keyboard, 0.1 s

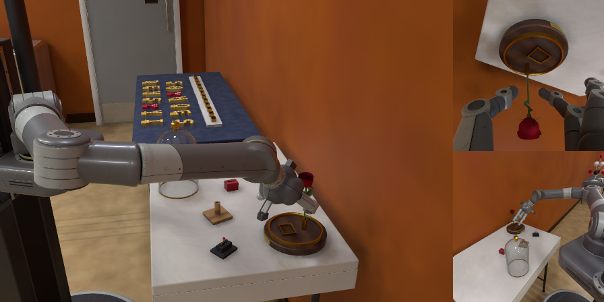R 194 599 950, 46 73 51, -72 -3 70, 40, tips 0 -32 176, 30 112 167, 0 31 178, -30 116 164. Camera 725, 0 42 91, 100 0 0

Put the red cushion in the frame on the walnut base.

> a14 r4 w3 e3 j2 z17 index 0 2 -2 ring 0 1 -1
